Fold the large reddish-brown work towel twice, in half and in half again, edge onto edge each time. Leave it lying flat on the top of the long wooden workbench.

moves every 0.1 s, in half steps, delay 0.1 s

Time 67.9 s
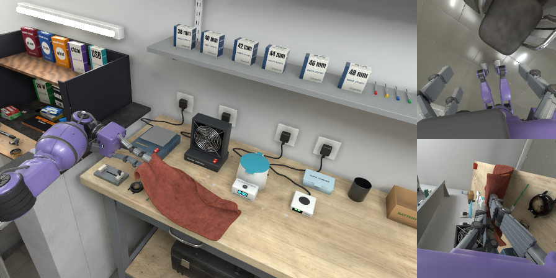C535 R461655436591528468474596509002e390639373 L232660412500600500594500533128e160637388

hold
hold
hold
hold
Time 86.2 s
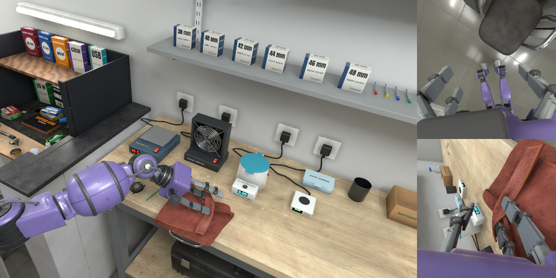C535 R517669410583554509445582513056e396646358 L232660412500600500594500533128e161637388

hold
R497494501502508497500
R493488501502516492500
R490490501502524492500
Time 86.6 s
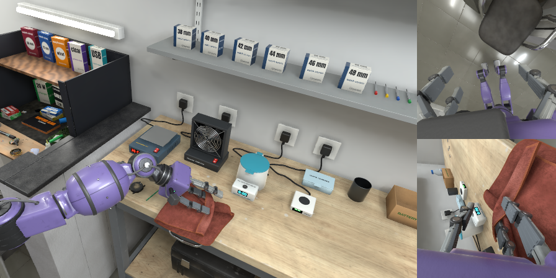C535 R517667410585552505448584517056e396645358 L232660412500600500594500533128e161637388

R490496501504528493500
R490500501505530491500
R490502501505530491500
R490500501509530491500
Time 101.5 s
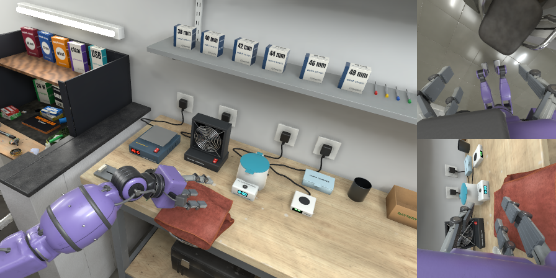C535 R508656403572548550461588473056e397650320 L232660412500600500594500533128e161637388

R469516421514470483500
R471524429515470485497
R472530427514468487500
R475536426516468488500
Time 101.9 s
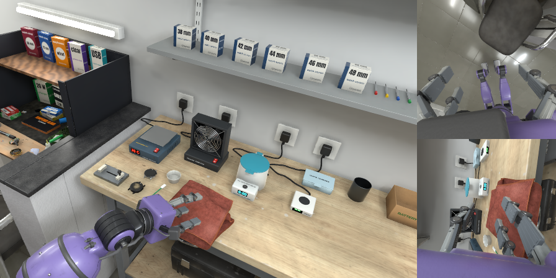C535 R501659386564533569477594476056e391670303 L232660412500600500594500533128e161637388

R479544431516468488500
R485550453516472488496
R492550477515480490500
R498552492514486492500
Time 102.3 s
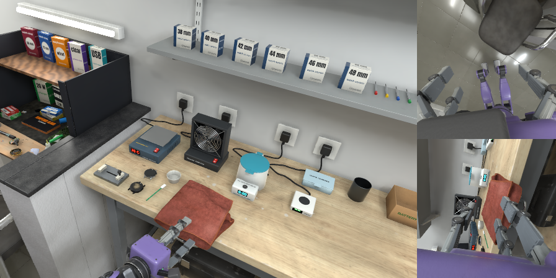C535 R497669373550519585490598483051e388686304 L232660412500600500594499533128e161637388

R502554497513490493500
R503542499509494496500
R501520503
hold
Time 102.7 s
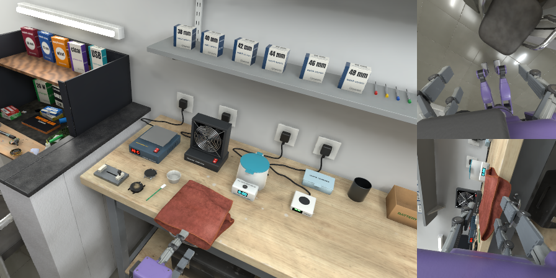C535 R497679373545510589495599491051e388693309 L232660412500600500594500533128e161637388

hold
R501500498
hold
hold
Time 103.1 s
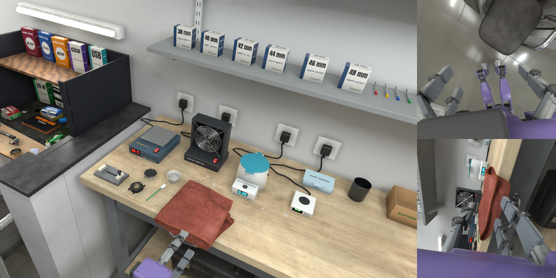C535 R497679373545510589495599491051e388693309 L232660412500600500594500533128e161637388

R501500498
R501500498500498500500
hold
hold
hold
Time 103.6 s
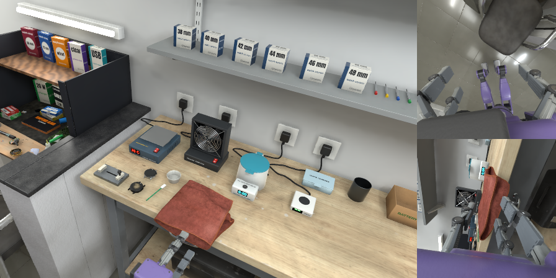C535 R497679372544510589495599491051e388692309 L232660412500600500594500533128e161637388

R486512501513500493508
R474526506525500489513
R479530513526500487500
R486522524522498489512
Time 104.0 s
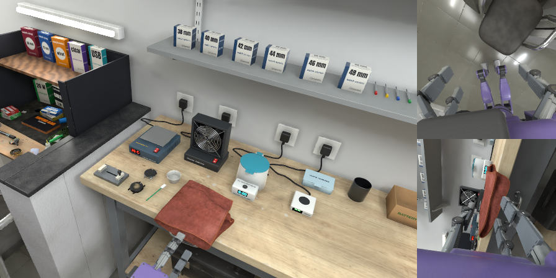C535 R494681373545500590500600500051e385700310 L232660412500600500594500533128e161637388

R495514534516498493500
R504508541509500496506
R512502541504500497500
R517502535500500500484
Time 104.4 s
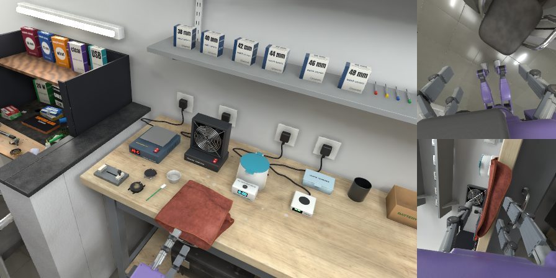C535 R493685381544486589506599512062e384708320 L232660412500600500594500533128e161637388

R513492521490500506500
R505482507478500511480
R502478501475500511500
R501482503475500511487
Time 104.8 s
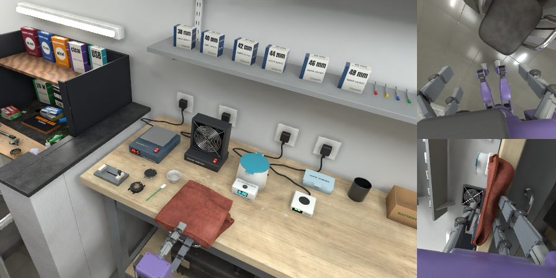C535 R496682385544497590501600502034e387700317 L232660412500600500594500533128e161637388

R503486506475500511500
R503486506475502511494
R502486508477500512500
R502488508480500512500
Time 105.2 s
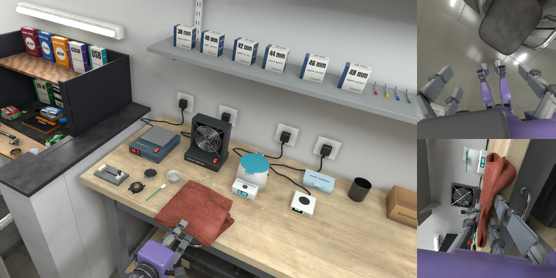C535 R496679386543518588492598484021e391688313 L232660412500600500594500533128e161637388

R505492507483500509500
R505494507485500506500
R503494506489500503500
R502496505492500502500
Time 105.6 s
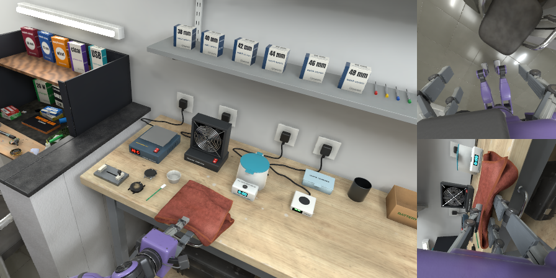C535 R497677388542531585487595472021e393680313 L232660412500600500594500533128e161637388

R501498503496500503500
R500498500499500502500
R500500500
hold
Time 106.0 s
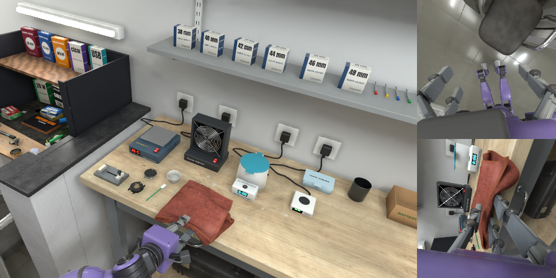C535 R497677389541534584485594469021e394678314 L232660412500600500594500533128e161637388

hold
hold
hold
R499500502
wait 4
R500500500500500500492
hold
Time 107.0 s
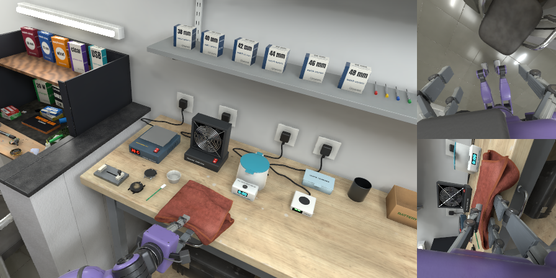C535 R497677389541534584485594469021e394678314 L232660412500600500594500533128e161637388

hold
hold
hold
hold
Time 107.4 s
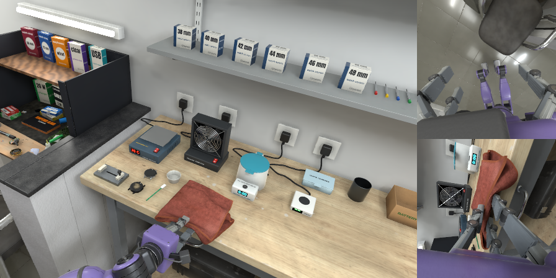C535 R497677389541534584485594469013e394678314 L232660412500600500594500533128e161637388

R500502500500500500494
hold
R500502500
R500502500500500500495
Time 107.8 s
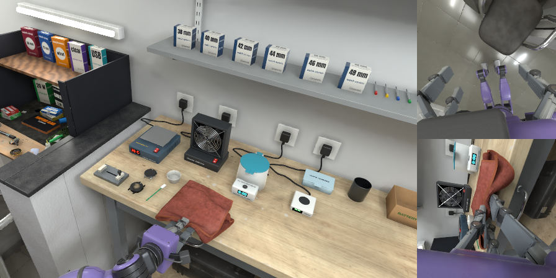C535 R497677389541534584485594469004e394679314 L232660412500600500594500533128e161637388

R500502500
hold
hold
hold
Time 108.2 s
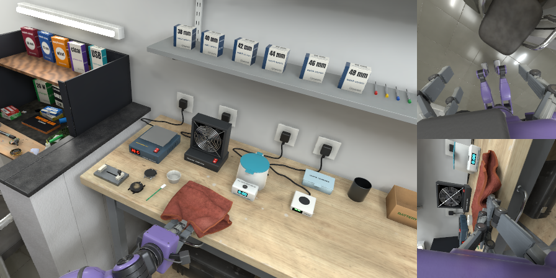C535 R497677389541534584485594469000e394679314 L232660412500600500594500533128e161637388

hold
hold
hold
hold
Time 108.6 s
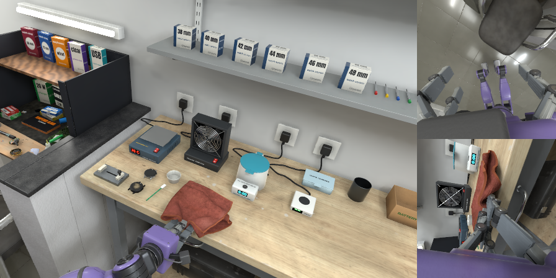C535 R497677389541534584485594469000e394679314 L232660412500600500594500533128e161637388

hold
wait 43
R501494503
R502482505
R504470509
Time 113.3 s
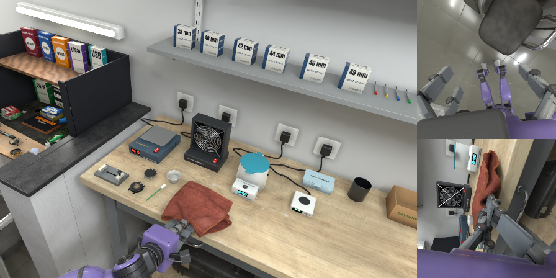C535 R497676390541534585485594469000e394678314 L232660412500600500594500533128e161637388

R505466512497500501500
R509466517
R511464525
R511474522
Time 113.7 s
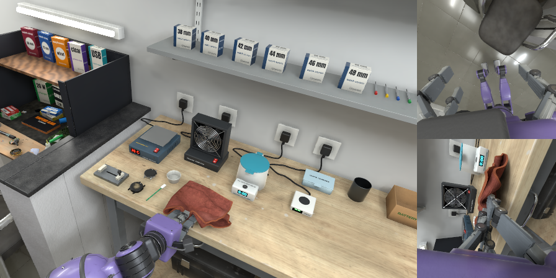C535 R499668393541535584485594468000e396670319 L232660412500600500594500533128e161637388

R506488510
hold
hold
hold
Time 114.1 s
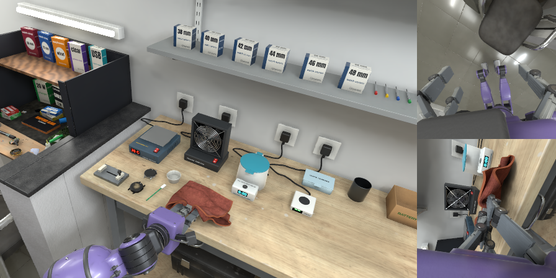C535 R500666395541535584485594468000e397669321 L232660412500600500594500533128e161637388

hold
hold
R500500500499500502500
R504496509497500501500
R512486527497502501500
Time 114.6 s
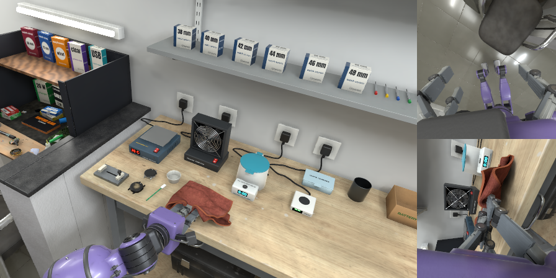C535 R500666395541536584484593467000e397668322 L232660412500600500594500533128e161637388

R517484539496502503500
R519492540494502503500
R519504536495502502500
R516514532497502501500
